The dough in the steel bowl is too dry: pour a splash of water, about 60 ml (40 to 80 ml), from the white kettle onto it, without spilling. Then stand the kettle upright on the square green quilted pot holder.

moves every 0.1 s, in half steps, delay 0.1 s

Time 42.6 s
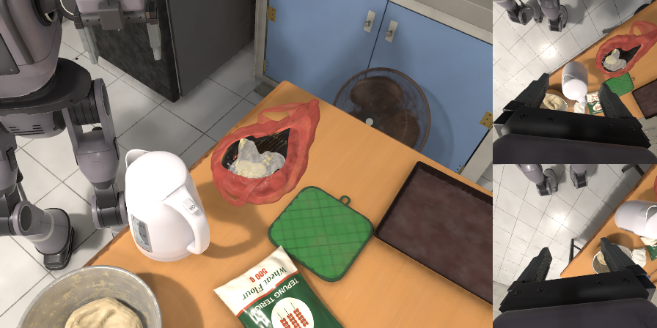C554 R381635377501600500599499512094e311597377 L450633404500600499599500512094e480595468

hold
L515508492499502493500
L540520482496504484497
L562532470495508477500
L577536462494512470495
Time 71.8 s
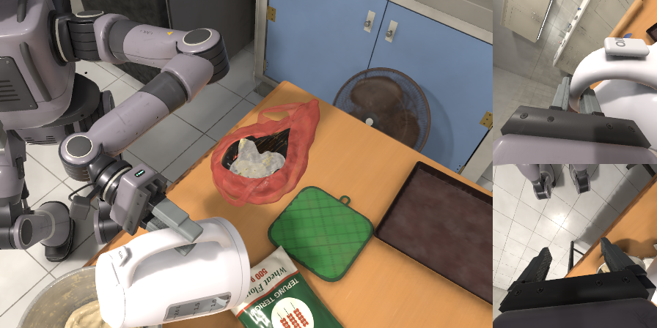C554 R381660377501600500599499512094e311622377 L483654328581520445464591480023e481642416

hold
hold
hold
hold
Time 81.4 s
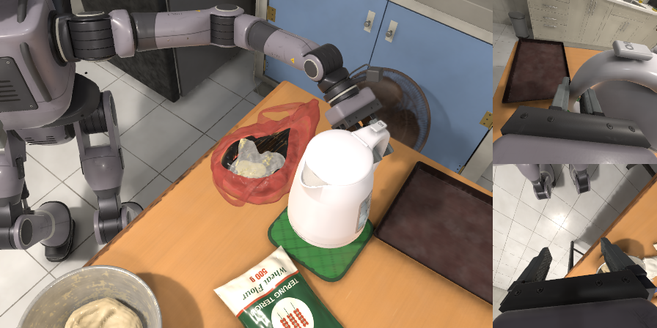C554 R381660377501600500599499512094e311622377 L568681386553547430422494437024e489671476

L497542506491500508500
L500536506
L500526506492500510500
L498520504
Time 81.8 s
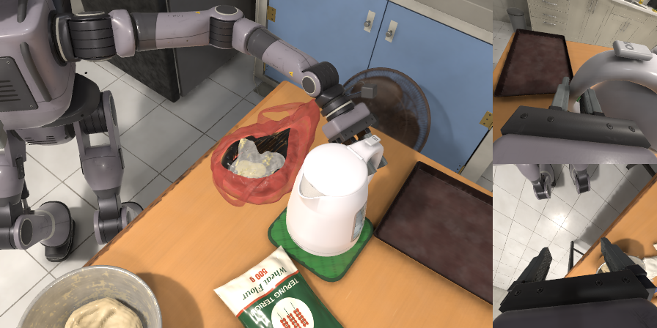C554 R381660377501600500599499512094e311622377 L568692387552546428422492438024e488673478

L500512503
L501508504
L501506504496500504500
L500506506
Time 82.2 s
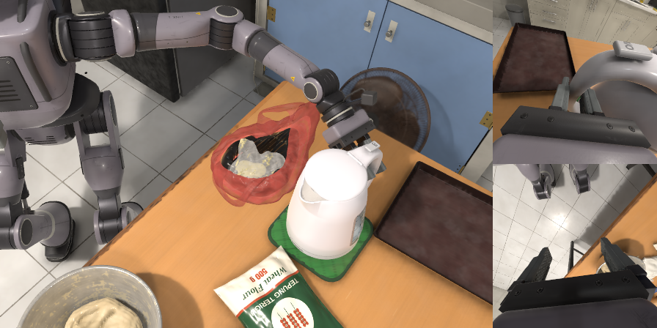C554 R381660377501600500599499512094e311622377 L569697388551547428422491438024e488673478

L500502506496498504500
hold
hold
hold
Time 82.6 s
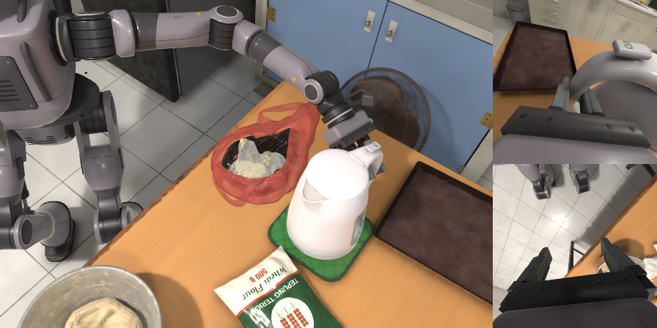C554 R381660377501600500599499512094e311622377 L569699389552546428423489437024e488673478

L497500500502500496523
hold
hold
hold
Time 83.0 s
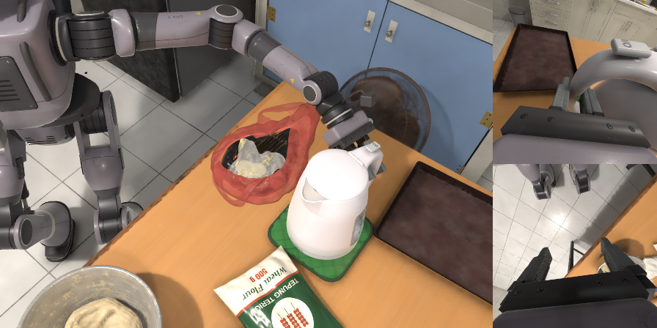C554 R381660377501600500599499512094e311622377 L569699389553546429423492437023e488673478

L499502501501502501500
hold
hold
hold
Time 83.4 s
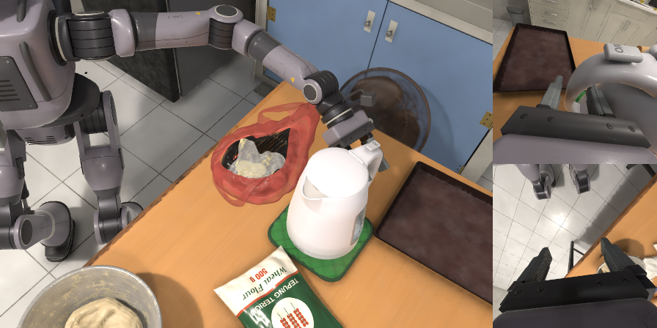C554 R381660377501600500599499512094e311622377 L569698389552546428422491438047e488673478

hold
L492496510e494512511
L483488523
L473478536
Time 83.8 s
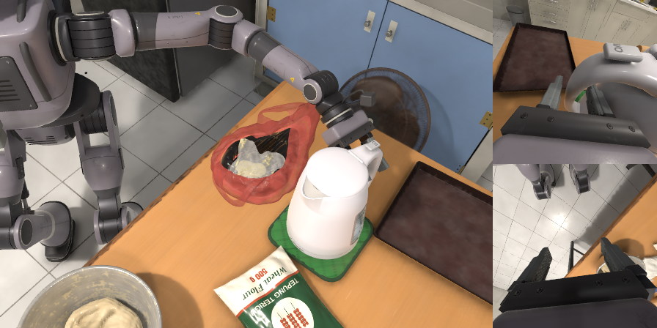C554 R381660377501600500599499512094e311623377 L568698389552546428422491438047e488674479

L467472544
L465466554
L465462562e467520549
L469462567
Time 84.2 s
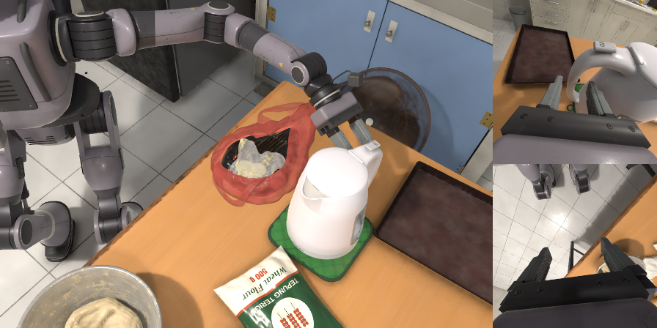C554 R381660377501600500599499512094e311623377 L562692399552546428422492438047e483677489

L474466564500500500510
L480472556
L485476546
L492486529
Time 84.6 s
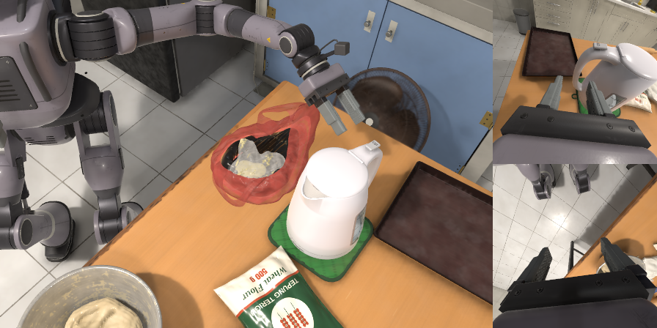C554 R381660377501600500599499512094e311622377 L556685412553546429423492437047e476679498

L497494511
hold
hold
hold
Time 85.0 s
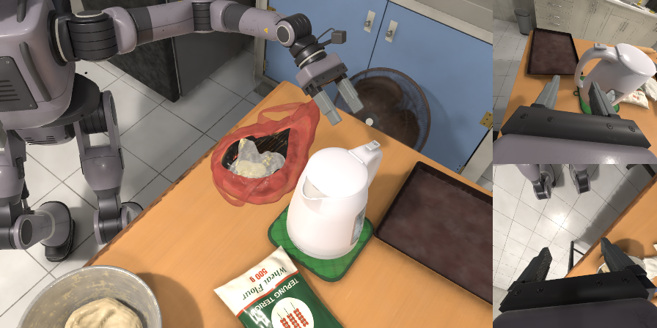C554 R381660377501600500599499512094e311622377 L555683416552546429422492438057e474679500

hold
L500500500
hold
L500502500
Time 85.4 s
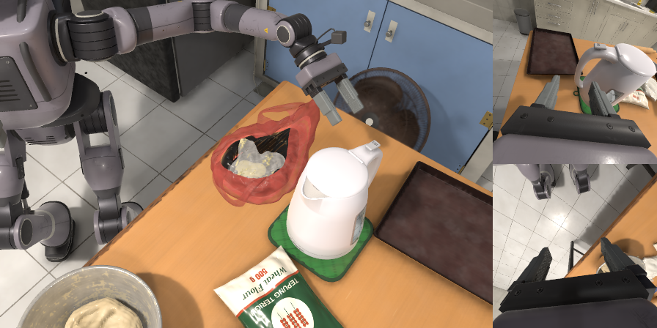C554 R381660377501600500599499512094e311622377 L555683416552546429422492438057e474679500

L501502499
hold
hold
L500500500
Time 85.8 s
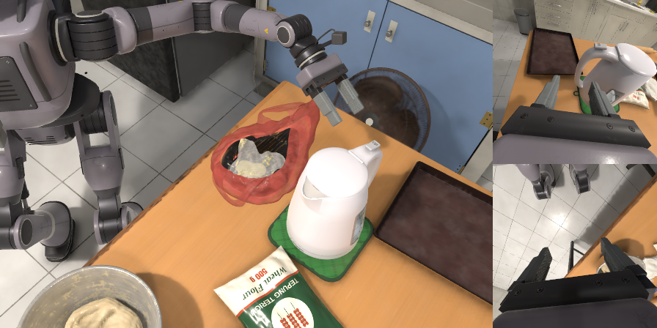C554 R381660377501600500599499512094e311622377 L555683416552546429422492438057e474679500

hold
hold
hold
hold
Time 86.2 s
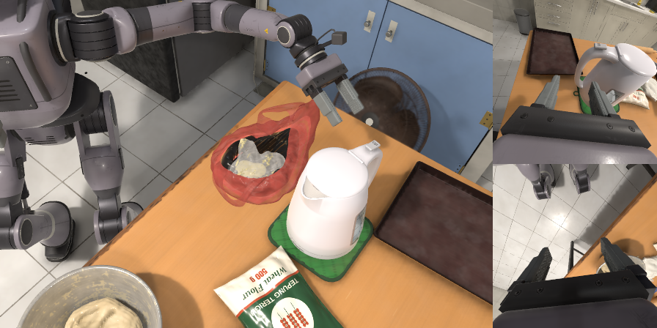C554 R381660377501600500599499512094e311622377 L555683416552546429422492438057e474679500

hold
hold
hold
hold
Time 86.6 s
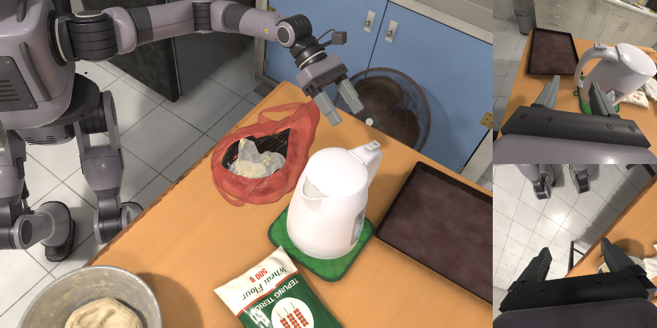C554 R381660377501600500599499512094e311622377 L555683416552546429422492438057e474679500

hold
hold
hold
hold
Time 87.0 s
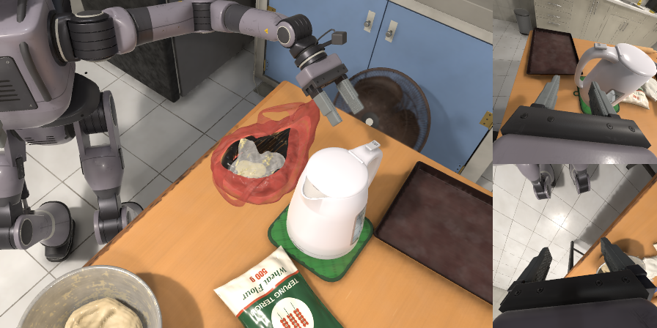C554 R381660377501600500599499512094e311622377 L555683416552546429422492438057e474679500

hold
hold
hold
hold
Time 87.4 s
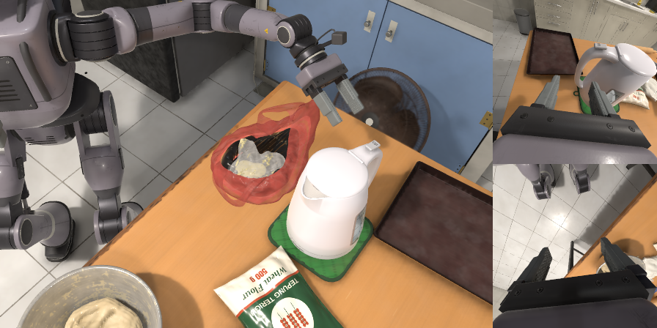C554 R381660377501600500599499512094e311622377 L555683416552546429422492438057e474679500

hold
hold
hold
hold
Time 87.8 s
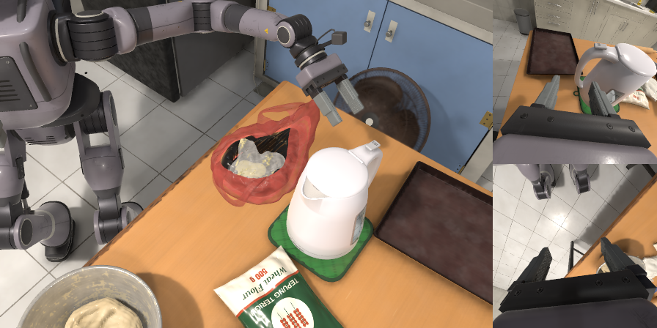C554 R381660377501600500599499512094e311622377 L555683416552546429422492438057e474679500

hold
hold
hold
hold
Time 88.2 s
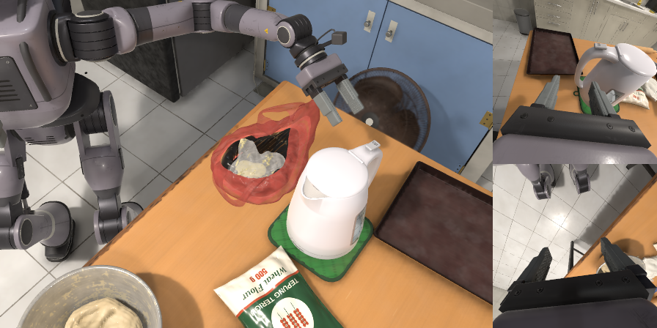C554 R381660377501600500599499512094e311622377 L555683416552546429422492438057e474679500

done
